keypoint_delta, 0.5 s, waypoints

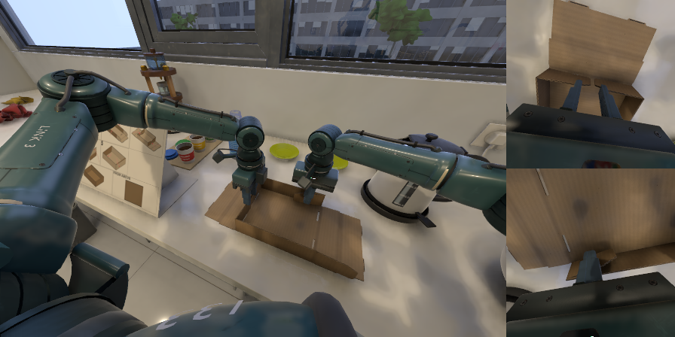R 170 402 354, 0 100 0, -91 0 41, 0. L -9 382 349, -1 100 0, 41 0 91, 33. Base. Head 20 38. Camera 438, 0 62 78, 100 0 0

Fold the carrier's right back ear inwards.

R509501469499500501499500501 L499514500503499504500500496 B500500500
